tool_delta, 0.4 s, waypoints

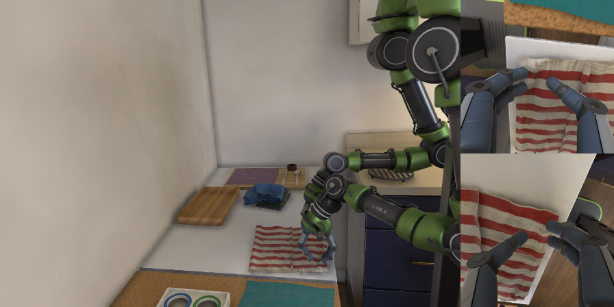R 270 599 1078, 1 100 0, 99 -1 14, 24, tips 0 -21 146, 12 20 147, -12 20 146. L 218 599 868, 1 100 -1, -98 1 21, 25, tips 0 21 146, 12 -21 147, -12 -21 147. Base. Camera 644, -2 27 96, 100 9 0

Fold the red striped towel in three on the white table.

R492515512501500503501t500500500i500500500m500500500 L501484510503500500501t500501500i500500500m500500500 B500500500
